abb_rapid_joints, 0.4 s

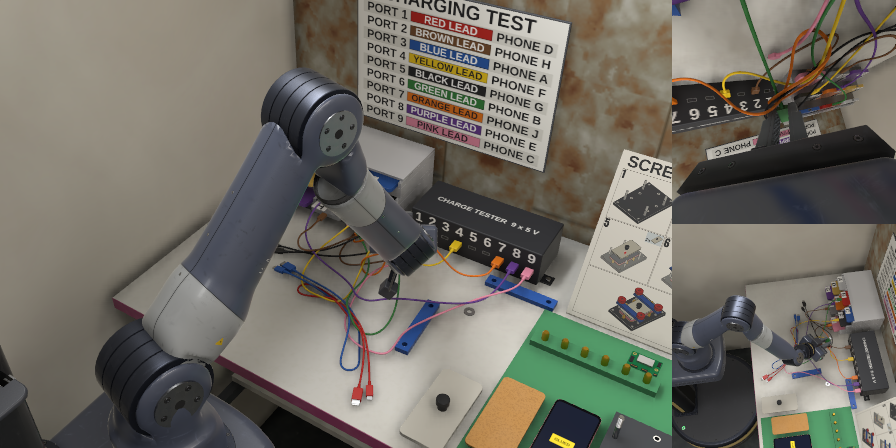R joints 17 49 96 103 40 -137, 627 -24 104, 71 44 -55, -52 85 0, 15. Torso joints 505. Base. Camera -325 -537 980, 65 44 -62, 55 -83 -2
MoveAbsJ [16.6,49.2,95.6,102.6,39.7,-137.4], vmax, fine, tool0;
g_MoveTo 14.7;
Set_torso [504.7];
Set_base [0.0,0.0,0.0];

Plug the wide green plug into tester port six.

MoveAbsJ [17.6,48.5,95.3,98.1,43.6,-136.6], vmax, fine, tool0;
g_MoveTo 7.7;
